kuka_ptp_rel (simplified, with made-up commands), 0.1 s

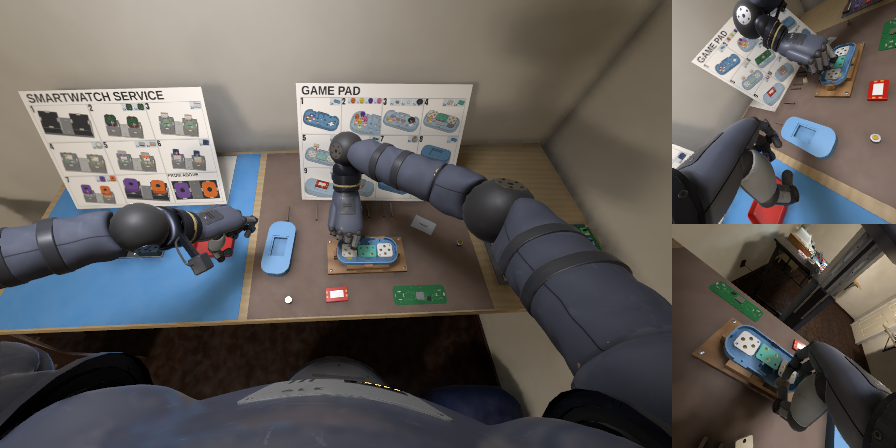R joints 64 2 -86 54 95 -102 -132, 460 -10 41, 0 0 -100, -100 -8 0, 3, tips 18 33 107, 18 57 109, 6 45 63, -10 42 56, -22 42 51. L joints 43 78 -74 131 41 -41 34, 390 238 103, 0 0 -100, -83 55 0, 22, tips 16 -21 106, 17 -73 108, 6 -44 74, -10 -41 66, -22 -39 59. Torso joints 817. Base. Head 4 58. Camera 119 5 651, 53 4 -85, 7 -100 0

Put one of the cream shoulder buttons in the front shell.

R: PTP_REL {A1 -0.34, A2 0.08, A3 0.15, A4 -0.37, A5 -0.04, A6 0.45, A7 0.36}
R: GRIP(0.0)
L: GRIP(22.7)
